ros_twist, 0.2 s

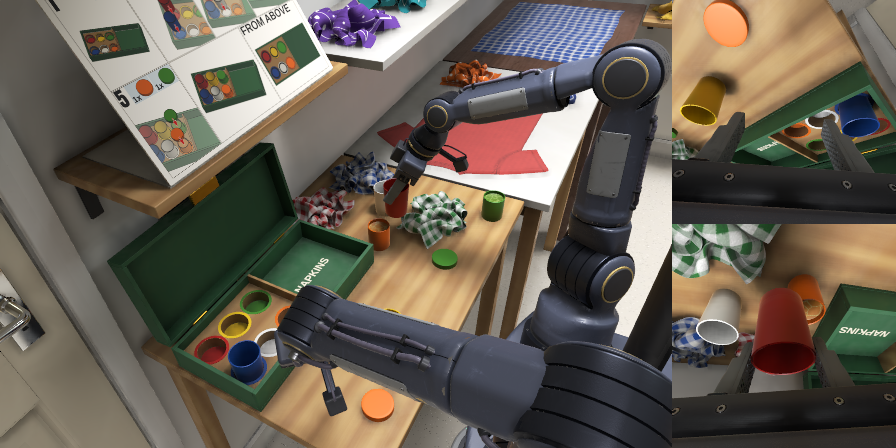R 478 -273 140, 46 10 -88, -23 97 0, 55. L 401 175 144, 30 -36 -88, 76 65 -1, 78. Base. Camera 94 556 802, 42 -65 -64, -87 -49 -8

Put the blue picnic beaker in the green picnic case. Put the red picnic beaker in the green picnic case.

right_twist: {linear: {x: 0.033, y: 0.192, z: 0.000}, angular: {x: 0.02, y: 0.03, z: 0.29}}
right_gripper: {position: 0.053}
left_twist: {linear: {x: 0.000, y: 0.002, z: 0.000}, angular: {x: 0.00, y: 0.00, z: 0.00}}
left_gripper: {position: 0.078}
cmd_vel: {linear: {x: 0.000, y: 0.000}, angular: {z: 0.00}}
